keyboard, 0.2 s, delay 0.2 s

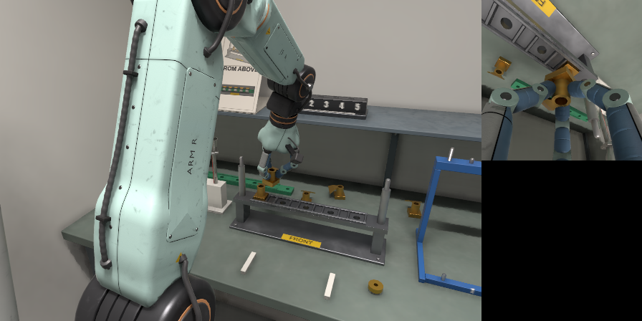R 65 375 732, -13 96 26, -97 -17 16, 16, tips 0 -16 146, 14 8 146, -13 9 146. Base. Camera 558, -1 42 91, 100 3 0

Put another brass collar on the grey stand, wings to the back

> d10 f14 w2 i1 q4 x14
